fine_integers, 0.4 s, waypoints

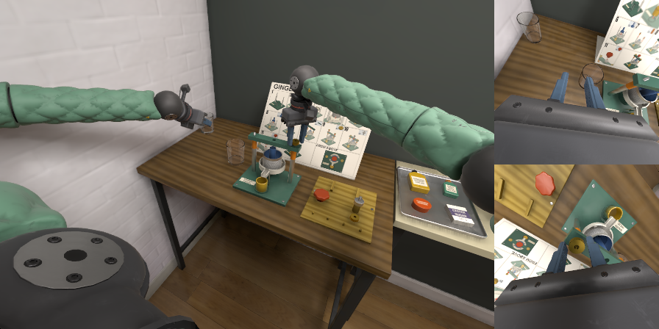R 780 399 202, 0 0 -100, -87 49 0, 37. L 641 731 221, 78 18 -60, 23 -97 0, 31. Base. Head 41 35. Camera 128 68 605, 62 53 -58, 65 -76 0
77952,39939,20223,15853,-27118,0,3708,64139,73110,22126,-27025,-3129,-13525,3140,0,0,0,7112,6114

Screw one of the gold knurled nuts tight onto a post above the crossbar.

77947,39957,20198,13867,-28161,12,2108,64143,73107,22128,-27028,-3132,-13523,3140,-5,-2,0,7110,6114
